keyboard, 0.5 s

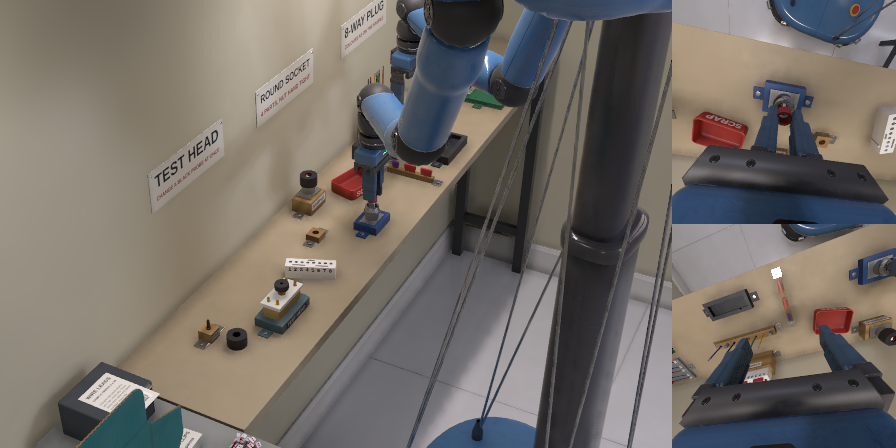R 172 1120 2187, 0 100 0, -57 0 -82, 94. L 85 1235 1963, -1 100 0, -47 0 -88, 20. Base. Camera 1321, 0 56 83, 100 0 0

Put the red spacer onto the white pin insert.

L> f10 x20
